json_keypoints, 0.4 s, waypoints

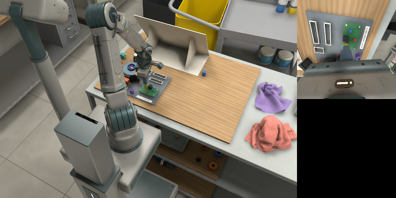R 424 96 78, 0 0 -100, -98 -21 0, 0. Base. Camera -467 -446 1180, 55 33 -77, 48 -88 -3
{"arm": {"points": [423.3, 96.9, 198.4, 433.5, 98.5, 78.5, 414.0, 94.3, 78.4]}, "base": [0.0, 0.0, 0.000]}

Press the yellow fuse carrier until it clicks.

{"arm": {"points": [424.2, 95.3, 180.8, 433.8, 97.8, 60.8, 414.3, 93.5, 60.8]}}
